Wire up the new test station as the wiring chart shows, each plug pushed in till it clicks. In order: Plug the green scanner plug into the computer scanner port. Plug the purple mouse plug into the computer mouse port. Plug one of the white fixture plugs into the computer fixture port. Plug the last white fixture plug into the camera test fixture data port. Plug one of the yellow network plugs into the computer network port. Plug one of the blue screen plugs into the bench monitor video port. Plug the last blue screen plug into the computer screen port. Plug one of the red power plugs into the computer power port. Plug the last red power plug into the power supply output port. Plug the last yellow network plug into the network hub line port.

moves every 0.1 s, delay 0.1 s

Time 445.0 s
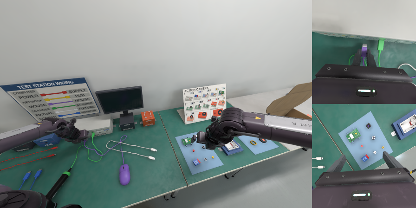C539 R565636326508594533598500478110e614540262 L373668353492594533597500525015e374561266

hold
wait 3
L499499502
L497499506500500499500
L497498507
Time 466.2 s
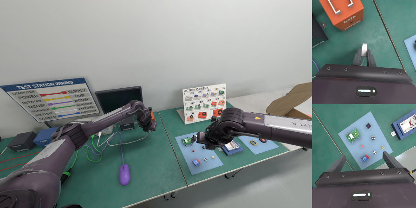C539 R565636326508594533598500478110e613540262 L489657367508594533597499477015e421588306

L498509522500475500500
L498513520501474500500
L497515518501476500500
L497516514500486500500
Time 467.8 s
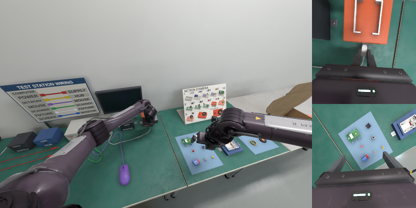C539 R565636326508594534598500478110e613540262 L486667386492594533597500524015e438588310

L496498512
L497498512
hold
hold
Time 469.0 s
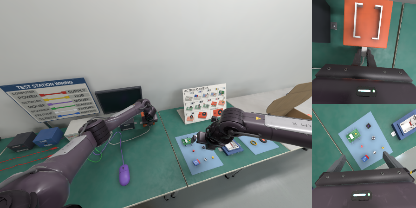C539 R564636325508594533598500478110e613540261 L485667387492594534597499525015e438588309

hold
hold
hold
hold
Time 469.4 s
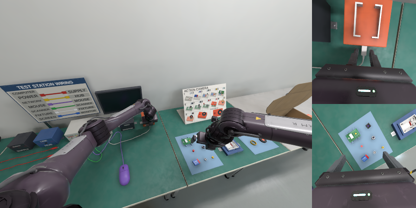C539 R565636326508594534598500478110e613540262 L486667387492594534597500525032e438588310

hold
hold
hold
hold
L501492492
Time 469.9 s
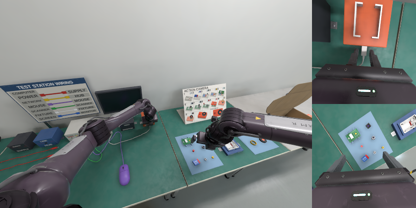C539 R564636326508594533598500478110e613540261 L486667387492594534597500525032e438588310

L503484485
L504476480
L504470478e495494502
L503468483e499491504
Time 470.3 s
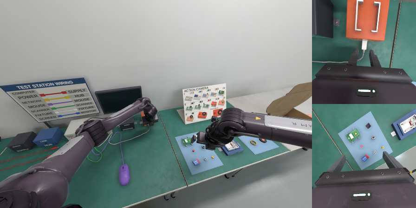C539 R565636326508594533598500478110e613540261 L487659380492594534597499524032e433588309

L502472490e502490505
L501484495e504493504
L500494499e505497502
hold
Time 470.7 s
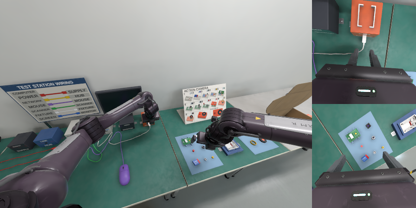C539 R565636326508594534598500478110e613540262 L488650377492594534597500525032e433585311

hold
L499499498
hold
B498503500
B493513502
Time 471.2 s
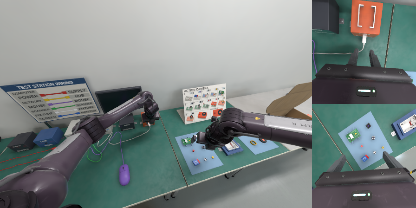C539 R564636326508594534598500478110e612540261 L488650377492594534597500525032e432586310

B486527505
B480539508
B476546510
B474549510
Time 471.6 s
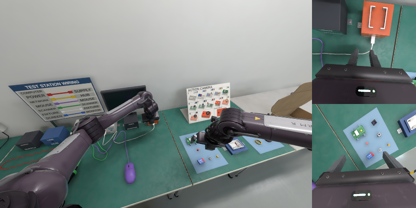C539 R563636325507594534598500478110e607539261 L486650376491594534597500525032e427586309

B474547509
B478540508
B484530506
B491517503
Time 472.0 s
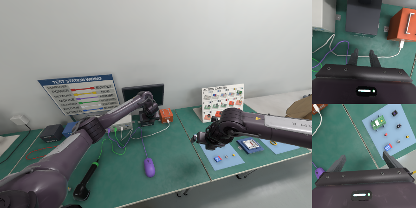C539 R565635326508594534598499478110e613540262 L489650377492594534597499525032e434586311

hold
hold
L503499499500500501500
hold
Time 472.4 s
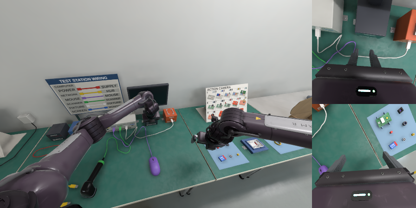C539 R565636326508594533597500478110e613540261 L489650377492594534597500524032e434585311

hold
hold
hold
hold
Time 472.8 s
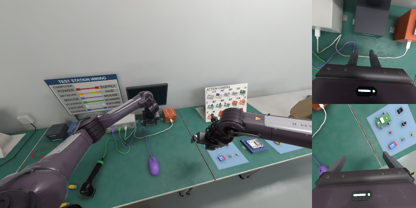C539 R565636326508594534598500478110e613540262 L488650377492594534597500525032e434585311

hold
hold
L490499491500504500497
L479499483500510500500e469500493
